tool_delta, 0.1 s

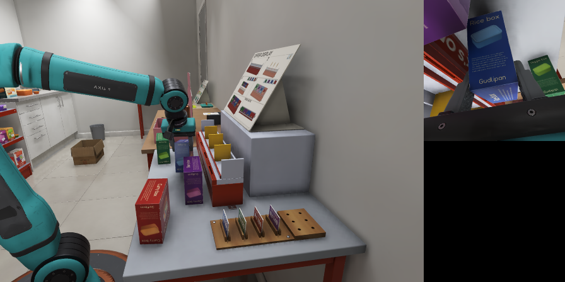R -112 277 830, 4 90 44, -100 3 2, 53. Camera 399, 0 29 96, 100 2 0

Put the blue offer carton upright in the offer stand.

R469502493501527496490
